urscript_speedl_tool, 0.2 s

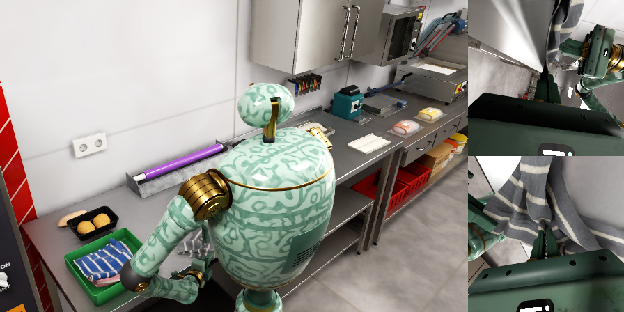R -87 1085 1254, -1 100 -1, -64 0 77, 4. L -66 1092 1156, 37 9 93, 4 -100 8, 2. Base. Camera 1105, 1 48 88, 100 -3 0

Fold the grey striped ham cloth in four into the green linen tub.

speedl(in_tool([0.005, -0.003, -0.044, 0.02, -0.04, 0.15]), a=5) # right
rq_move(240) # right
speedl(in_tool([0.000, 0.000, 0.000, 0.00, 0.00, 0.00]), a=5) # left
rq_move(255) # left
set_base([0.000, 0.000, 0.00])
